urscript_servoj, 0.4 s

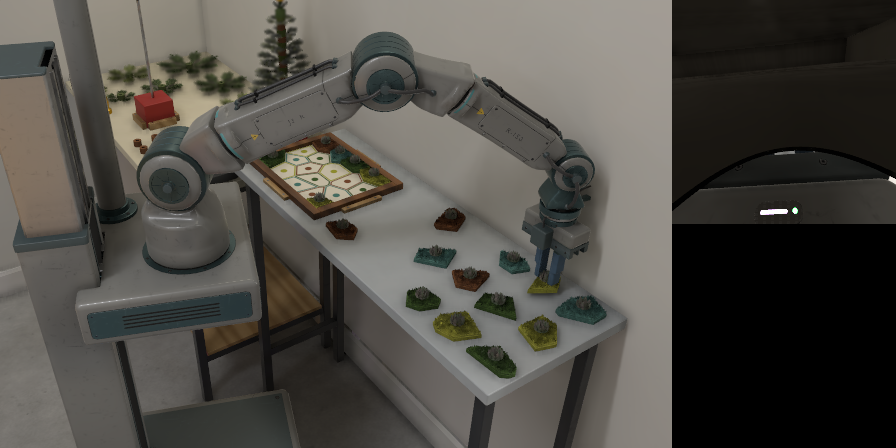R joints 16 57 6 68 -6 55 -30, 690 -151 814, 0 -1 -100, 35 -94 1, 21. Torso joints 480. Camera 96 -1091 1621, 17 81 -55, 98 -21 -1
servoj([0.2860, 0.9921, 0.0993, 1.1895, -0.1095, 0.9632, -0.5281])
rq_move(206)
set_torso([0.480])

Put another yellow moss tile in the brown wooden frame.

servoj([0.2385, 0.8500, 0.0985, 1.3377, -0.0989, 0.9568, -0.4580])
rq_move(213)
